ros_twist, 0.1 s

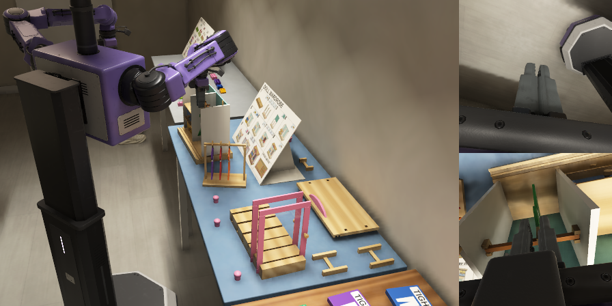R 546 -39 233, 1 0 -100, 58 82 0, 12. L 444 370 348, 0 0 -100, -50 -87 0, 4. Base. Camera -804 -1130 962, 72 50 -49, 58 -82 1

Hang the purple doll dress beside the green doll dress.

right_twist: {linear: {x: -0.011, y: -0.003, z: 0.140}, angular: {x: 0.00, y: -0.01, z: -0.30}}
right_gripper: {position: 0.012}
left_twist: {linear: {x: 0.000, y: 0.000, z: 0.000}, angular: {x: 0.00, y: 0.00, z: 0.00}}
left_gripper: {position: 0.007}
cmd_vel: {linear: {x: 0.000, y: 0.000}, angular: {z: 0.00}}
